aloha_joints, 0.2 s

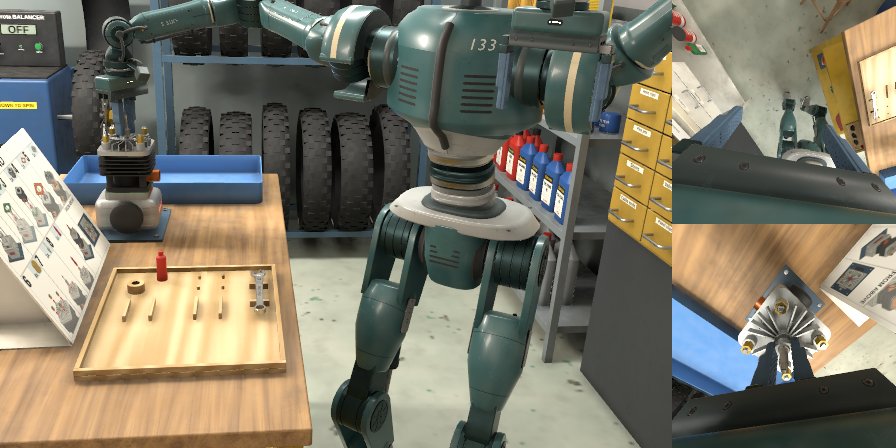R joints 54 114 -74 75 -72 78 50, 184 -720 234, 0 0 -100, 100 2 0, 20. L joints -16 135 42 114 -44 87 -134, 345 233 440, 0 0 -100, 0 -100 0, 110. Torso joints 459. Base. Camera 1278 451 617, -81 -46 -36, -51 86 3
[-0.277, 2.354, 0.726, 1.995, -0.765, 1.517, -2.339, 1.00, 0.944, 1.982, -1.286, 1.302, -1.255, 1.354, 0.874, 0.18, 0.459, 0.000, 0.000, 0.000]

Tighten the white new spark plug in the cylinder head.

[-0.278, 2.354, 0.726, 1.994, -0.765, 1.518, -2.339, 1.00, 0.915, 1.980, -1.274, 1.299, -1.242, 1.351, 1.056, 0.00, 0.459, 0.000, 0.000, 0.000]
